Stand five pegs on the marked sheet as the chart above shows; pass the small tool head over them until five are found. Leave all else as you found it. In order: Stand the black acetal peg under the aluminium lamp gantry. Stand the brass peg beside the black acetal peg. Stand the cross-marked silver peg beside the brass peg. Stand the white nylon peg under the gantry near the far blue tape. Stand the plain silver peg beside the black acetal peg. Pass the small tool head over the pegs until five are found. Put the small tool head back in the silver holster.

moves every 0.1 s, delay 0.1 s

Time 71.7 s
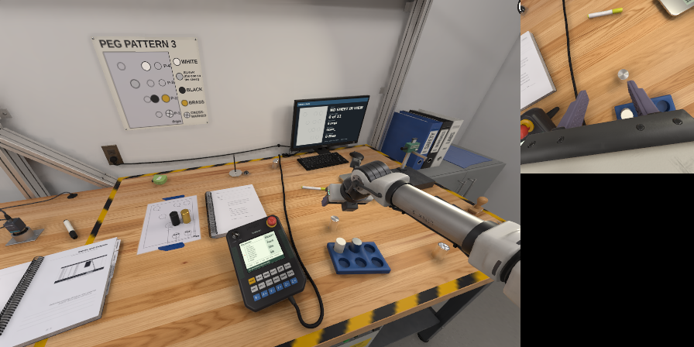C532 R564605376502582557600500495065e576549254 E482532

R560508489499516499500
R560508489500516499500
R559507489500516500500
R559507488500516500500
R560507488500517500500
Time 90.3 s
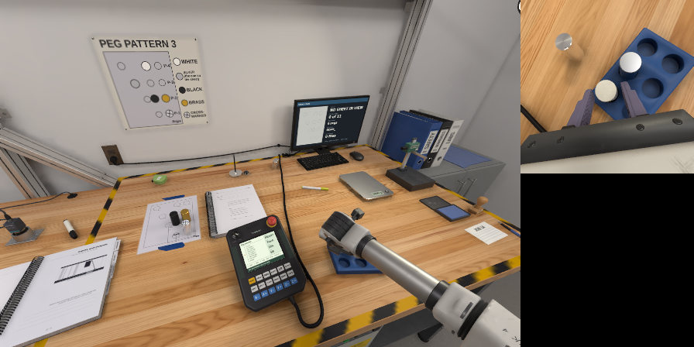C532 R568637361535582544578500438045e582576253 E482532

R500500500500500500460
hold
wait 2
R500492500
R501481500
R501468500
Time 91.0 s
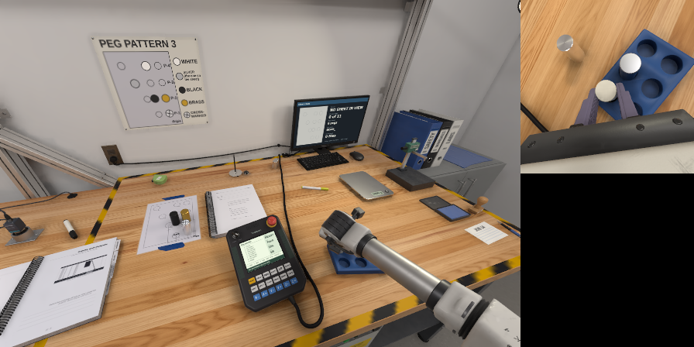C532 R567635361535582544578500438030e582575253 E482532

R500459500
R495453503500499499500
R487451506500498499500e496471504
R473458511500495500500e494475514
R461468516500492500500e493481522
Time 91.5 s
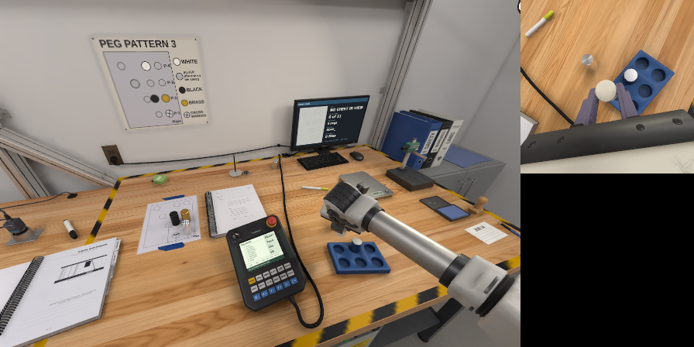C532 R565615363535582545579499439030e580564253 E482532

R453477520500490500500
R450482521500490500500
R449485520500490500500
R448485521500490500500
R448486521500489500500
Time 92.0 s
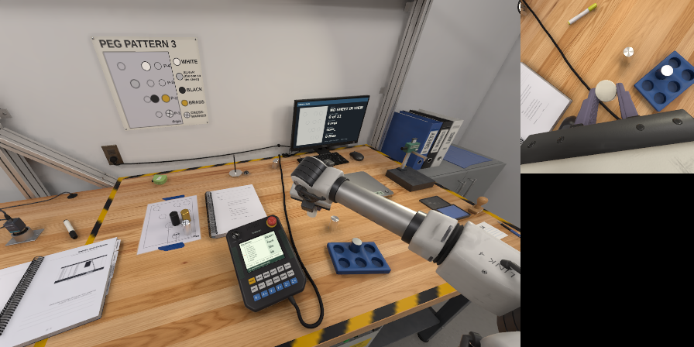C532 R541603372527582550588499453030e576557267 E482532

R448488521500489501500
R448492521500489501500
R447495521501489500500
R446500521501489500500
R446502521500490500500
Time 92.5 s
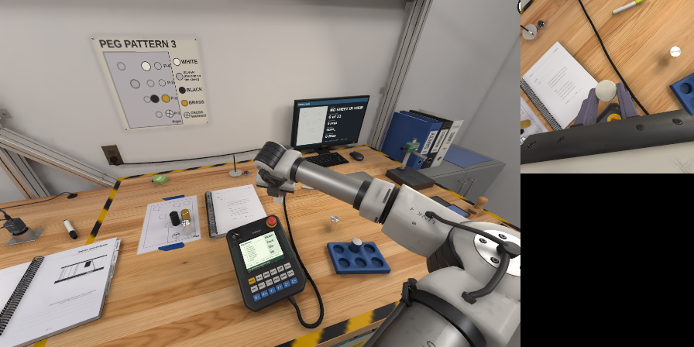C532 R511598385516582555596500472030e567554286 E482532

R447505521500490500500
R447506520500489500500
R447507520500489501500
R446507521501489501500
R446508521501490500500
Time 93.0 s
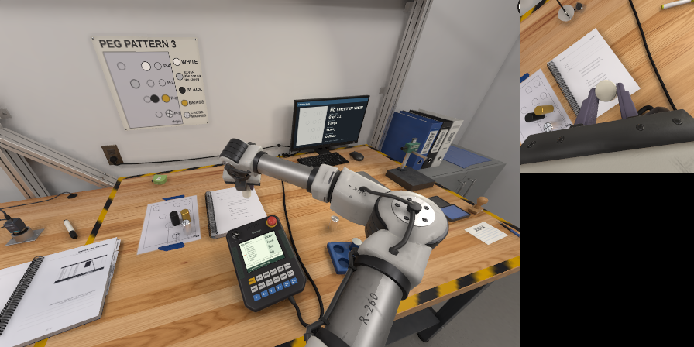C532 R486600395506582556599500489030e553556304 E482532

R446508520500489500500
R447507520500489500500
R447507520500489500500
R447507520501490500500
R447508520501490501500
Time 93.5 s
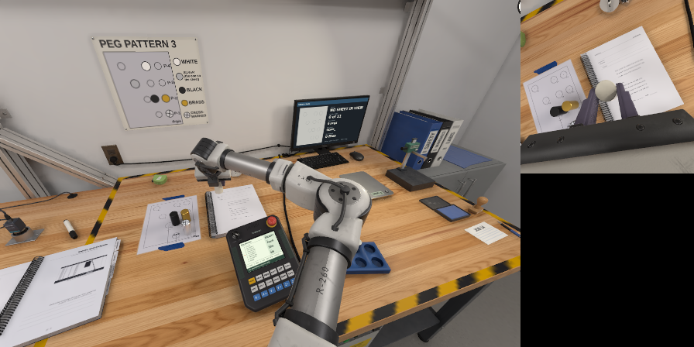C532 R456604407495583556600500510030e535559319 E482532

R447508520501489501500
R447508520500489500500
R447508520500489500500
R447507521500489500500
R447508521501489500500
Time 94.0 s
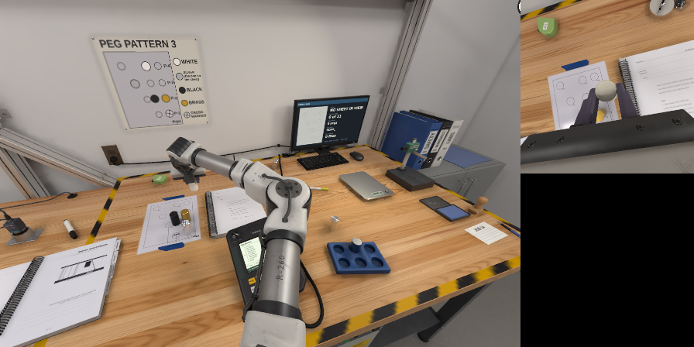C532 R428608417484583554596500529030e512565329 E482532

R448510520501490500500
R453520518501491501500
R461531515501493501500
R476538510501495500500
R489538504
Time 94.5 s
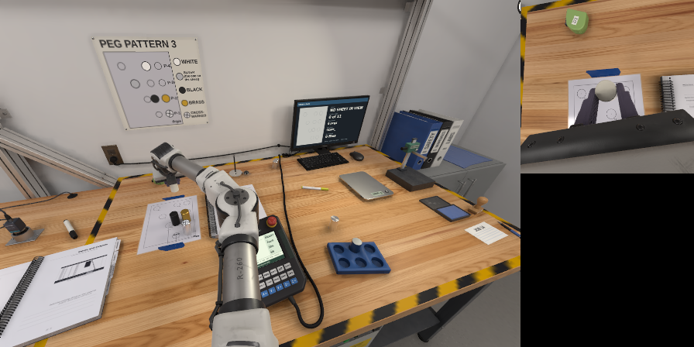C532 R406616426475582551590500543030e485573332 E482532

R498530501
R500521500500500501500
R501510500
R501504500
hold
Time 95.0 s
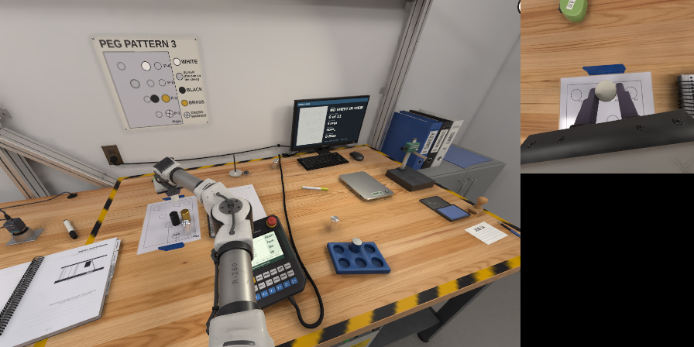C532 R403630427474582551589500545030e482580332 E482532

hold
R500505500
R500510500
R500514500
R500514500
R501512500
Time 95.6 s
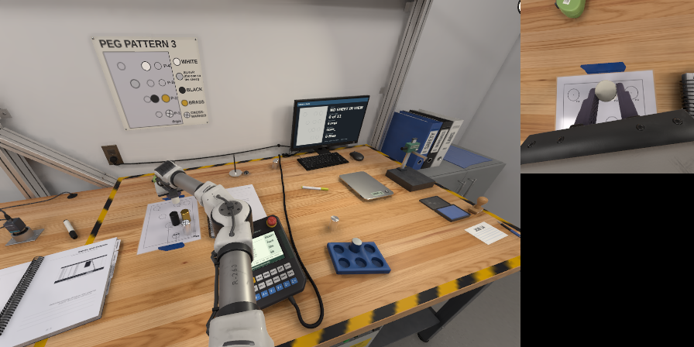C532 R403634427474582551589500545030e482582332 E482532

R500509500
R500504500
hold
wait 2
R500500500
R500500500500500499515
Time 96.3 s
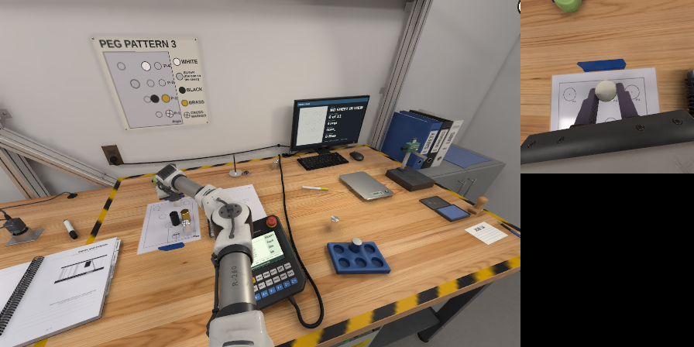C532 R403637427474582551589500545030e482584332 E482532

hold
R500500500500500500500
R500500500
hold
hold
